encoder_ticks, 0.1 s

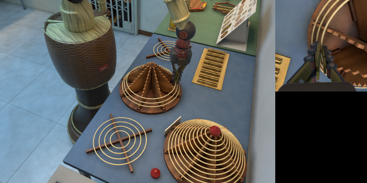R joints -23 26 36 88 -1 30 66, 544 214 83, -1 -1 -100, -67 -74 2, 3. Torso joints 289. Base. Camera 987 -455 825, -50 46 -73, 67 74 0
1789,2349,2463,3049,2038,2386,2795,3,289,0,0,2048

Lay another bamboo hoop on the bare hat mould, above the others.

1789,2352,2464,3048,2037,2382,2794,0,289,0,0,2048
